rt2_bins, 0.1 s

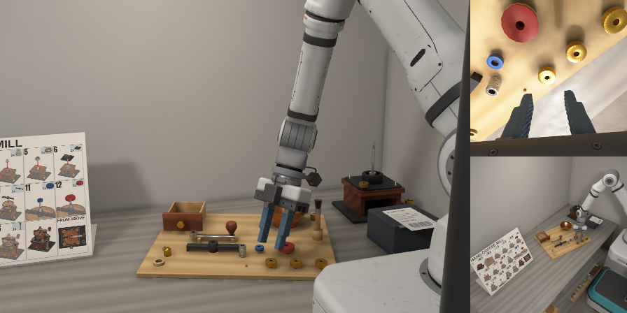R 441 173 74, -18 32 -93, -87 -49 0, 37. Base. Camera -391 449 488, 94 -23 -26, -25 -97 -3

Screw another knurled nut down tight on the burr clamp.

0 128 128 128 128 128 128 170 128 128 128
